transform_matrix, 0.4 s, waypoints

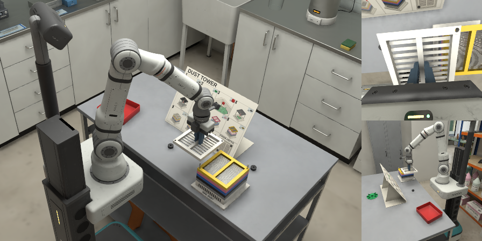R 381 -206 1031, 0 0 -100, 2 -100 0, 11. Base. Camera -685 -1038 2283, 57 50 -65, 70 -72 6
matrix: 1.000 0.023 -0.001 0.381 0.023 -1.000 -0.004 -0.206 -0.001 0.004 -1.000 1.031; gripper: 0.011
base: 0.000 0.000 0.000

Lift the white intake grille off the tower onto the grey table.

matrix: 1.000 0.023 0.001 0.380 0.023 -1.000 0.002 -0.157 0.001 -0.002 -1.000 0.980; gripper: 0.008
